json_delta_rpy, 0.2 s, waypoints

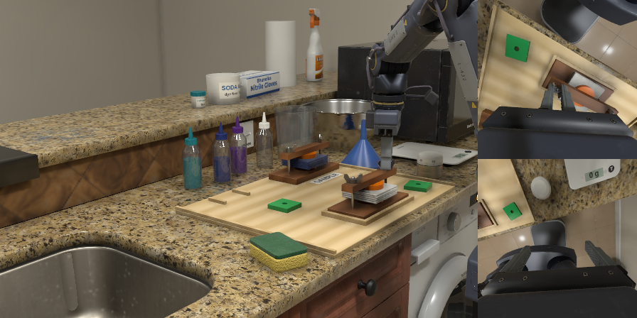R 314 -140 1125, 0 0 -100, 0 -100 0, 110. L 383 153 1006, 0 -1 -100, -56 83 -1, 13. Base. Camera -446 1192 1347, 77 -59 -24, -61 -79 -2

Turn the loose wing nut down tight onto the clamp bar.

{"right": {"position": {"x": 0.0, "y": -0.1, "z": 0.0}, "rotation": {"roll": 0.0, "pitch": -0.1, "yaw": 0.0}}, "left": {"position": {"x": -0.5, "y": 0.0, "z": -0.6}, "rotation": {"roll": 0.0, "pitch": 0.0, "yaw": -0.8}, "grip": 0.29}, "base": {"forward": 0.4, "left": -0.1, "turn_left": 0.0}}
